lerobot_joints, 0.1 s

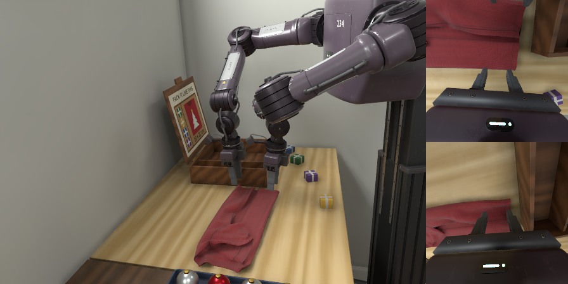R joints 86 35 -125 98 -54 -3 0, 406 -174 65, -9 3 -100, -49 -87 1, 42. L joints 66 -5 -108 89 -73 -29 155, 293 -100 67, 8 -2 -100, -48 -88 -2, 42. Torso joints 810. Base. Camera 546 934 604, -6 -94 -33, -99 9 -8
{"right_j1.pos": 85.9, "right_j2.pos": 35.3, "right_j3.pos": -124.9, "right_j4.pos": 97.9, "right_j5.pos": -54.1, "right_j6.pos": -3.1, "right_j7.pos": 0.2, "right_grip.pos": 39, "left_j1.pos": 65.7, "left_j2.pos": -5.3, "left_j3.pos": -107.5, "left_j4.pos": 89.0, "left_j5.pos": -73.2, "left_j6.pos": -28.9, "left_j7.pos": 155.3, "left_grip.pos": 39, "t1.pos": 810.1, "forward.pos": 0.0, "left.pos": 0.0, "turn_left.pos": 0.0}

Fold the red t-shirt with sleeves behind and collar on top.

{"right_j1.pos": 82.3, "right_j2.pos": 35.4, "right_j3.pos": -123.2, "right_j4.pos": 95.5, "right_j5.pos": -54.0, "right_j6.pos": -4.6, "right_j7.pos": -4.1, "right_grip.pos": 39, "left_j1.pos": 62.5, "left_j2.pos": -7.4, "left_j3.pos": -107.5, "left_j4.pos": 84.0, "left_j5.pos": -71.4, "left_j6.pos": -30.8, "left_j7.pos": 154.1, "left_grip.pos": 39, "t1.pos": 810.8, "forward.pos": 0.0, "left.pos": 0.0, "turn_left.pos": 0.0}
